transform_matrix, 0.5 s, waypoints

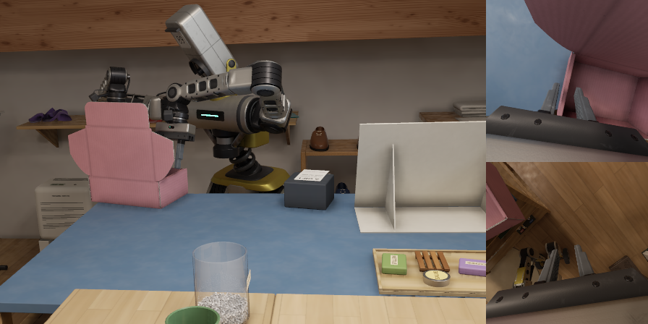R 275 -297 140, 16 -1 -99, -1 -100 1, 30. L 395 79 113, 33 7 -94, 22 -98 0, 30. Base. Camera 1634 1267 537, -78 -58 -24, -59 81 -4
right matrix: 0.987 -0.006 0.164 0.275 -0.005 -1.000 -0.007 -0.297 0.164 0.006 -0.987 0.140; gripper: 0.030
left matrix: 0.917 0.217 0.333 0.395 0.204 -0.976 0.074 0.079 0.341 0.001 -0.940 0.113; gripper: 0.030
base: 0.000 0.000 0.000

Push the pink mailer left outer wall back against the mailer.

right matrix: 0.987 -0.007 0.163 0.275 -0.006 -1.000 -0.006 -0.297 0.163 0.005 -0.987 0.140
left matrix: 0.917 0.216 0.335 0.408 0.204 -0.976 0.072 0.081 0.343 0.002 -0.939 0.041
